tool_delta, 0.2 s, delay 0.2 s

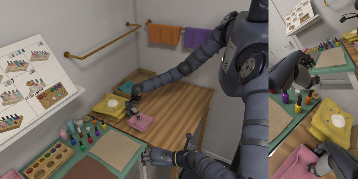R -59 839 871, 31 93 -22, -77 38 52, 23, tips 15 26 125, 21 64 125, 4 63 125, -12 63 122, -28 67 109. L 13 757 519, -44 84 32, 86 50 -12, 34, tips 15 -22 124, 21 -71 125, 4 -71 125, -12 -72 122, -28 -74 109. Base. Camera 858, -5 58 82, 100 8 0

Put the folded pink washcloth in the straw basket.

R499497504508499500478t500509500i500494501m500492500r500490500l500490500 L500500500500500500501t500500500i500500500m500500500r500500500l500500500 B500500500
